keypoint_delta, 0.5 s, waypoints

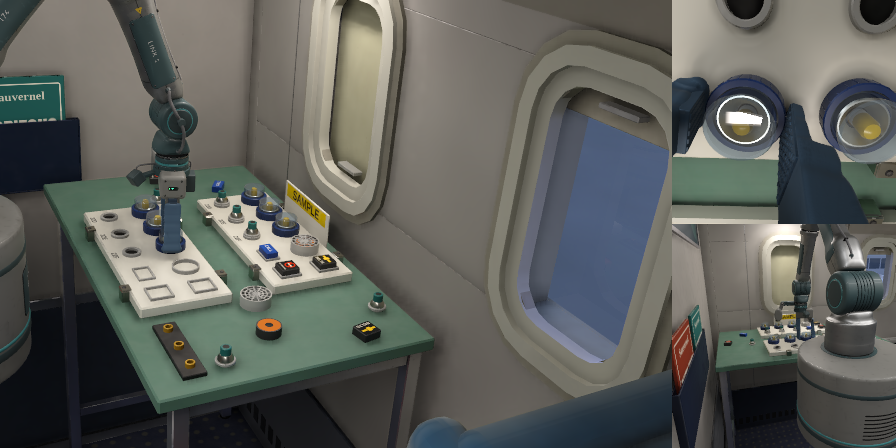R -266 718 1471, -2 100 0, -24 0 97, 57. Base. Camera 755, 4 41 91, 100 -9 0

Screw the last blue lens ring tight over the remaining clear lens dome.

R528500489428500532579501470 B500500500
